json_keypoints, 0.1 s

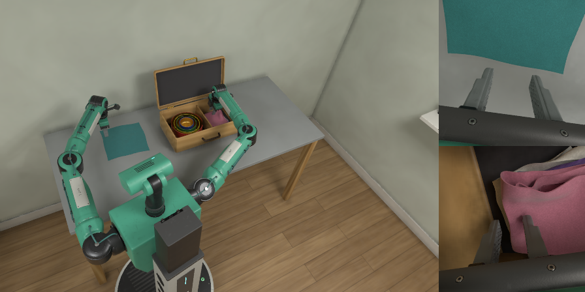R 600 -726 860, 22 -3 -97, -96 15 -22, 28. L 727 -70 918, 0 -1 -100, -98 21 0, 47. Base. Camera -577 311 2293, 48 -46 -75, -60 -79 11
{"right": {"points": [573.2, -722.7, 977.4, 623.1, -729.3, 865.8, 576.8, -722.2, 855.0]}, "left": {"points": [727.2, -68.8, 1037.6, 694.8, -62.6, 917.6, 759.8, -76.8, 917.7]}, "base": [0.0, 0.0, 0.000]}

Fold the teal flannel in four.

{"right": {"points": [571.1, -722.2, 978.1, 629.0, -730.2, 870.6, 583.5, -723.2, 856.4]}, "left": {"points": [727.1, -68.9, 1037.6, 694.7, -62.7, 917.5, 759.7, -76.9, 917.7]}}
